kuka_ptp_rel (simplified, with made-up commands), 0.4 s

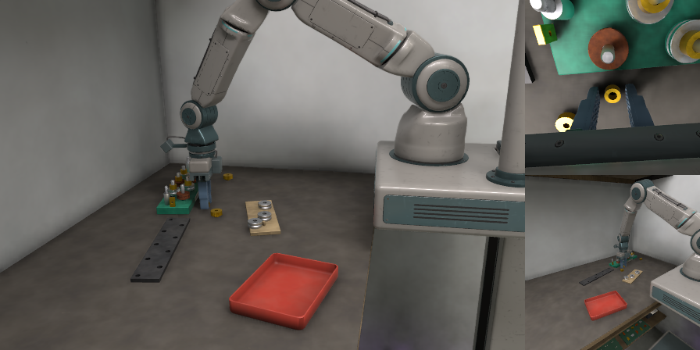R joints -13 52 -17 100 24 32 -28, 583 6 814, -1 -1 -100, 17 -99 1, 31. Torso joints 561. Base. Camera 169 1090 1252, 23 -92 -31, -97 -23 -3

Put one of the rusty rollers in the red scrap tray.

PTP_REL {A1 -0.91, A2 -3.68, A3 -1.39, A4 0.72, A5 -1.38, A6 3.04, A7 0.97}
GRIP(44.5)
